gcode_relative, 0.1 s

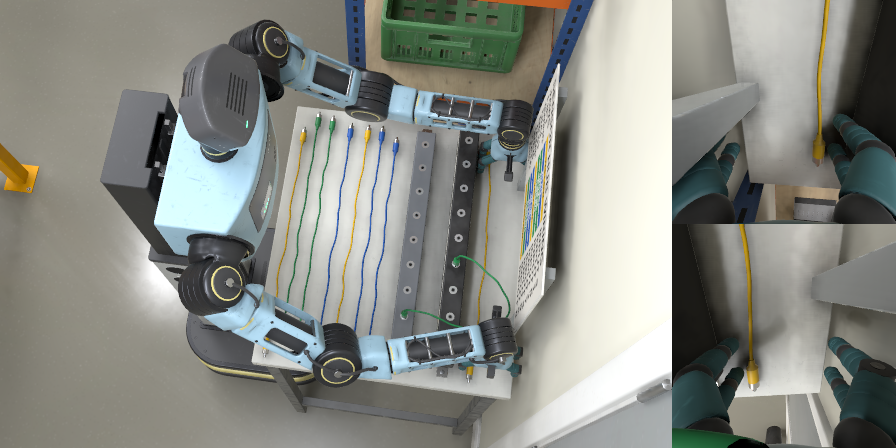R 600 -222 20, 6 0 -100, 100 0 6, 93, tips 19 -55 131, 19 54 131, -19 54 131, -19 -54 131. L 602 235 19, 7 0 -100, -100 0 -7, 101, tips 18 59 131, 19 -59 131, -19 -59 131, -19 59 131. Base. Camera 406 -585 1849, -9 32 -94, 99 14 -4

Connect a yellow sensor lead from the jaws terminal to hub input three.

T1 G91 G1 X1.1 Y0.1 Z0.3 A0.3 B-0.8 C0.1 S83.4
T1 M100 (thumb) 0.0 -1.8 -1.0
T1 M100 (index) 0.0 4.8 -1.0
T1 M100 (middle) 0.0 4.8 -1.0
T1 M100 (ring) 0.0 -4.8 -1.0
T2 G91 G1 X0.0 Y0.0 Z0.0 A0.0 B0.0 C0.0 S95.2
T2 M100 (thumb) 0.0 -2.3 0.0
T2 M100 (index) 0.0 2.5 0.0
T2 M100 (middle) 0.0 2.0 0.0
T2 M100 (ring) 0.0 -2.0 0.0
